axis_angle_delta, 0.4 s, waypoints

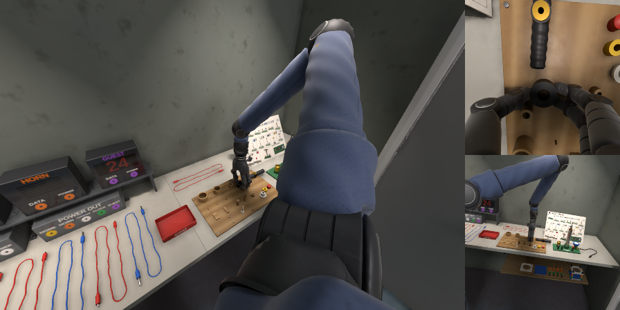R 456 -718 22, 0 -1 -100, -93 36 0, 40, tips 0 -32 176, 15 32 178, -15 29 178. Base. Head -57 33. Camera 101 -84 702, 45 -70 -55, -84 -54 0

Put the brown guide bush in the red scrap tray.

position: 0.0 0.0 0.4; rotation: -0.16 -0.98 -0.14 0.5; gripper: 5.4; thumb: 0.0 -0.9 0.0; index: 0.0 0.9 0.1; middle: 0.0 1.0 0.1
base: 0.0 0.0 0.0
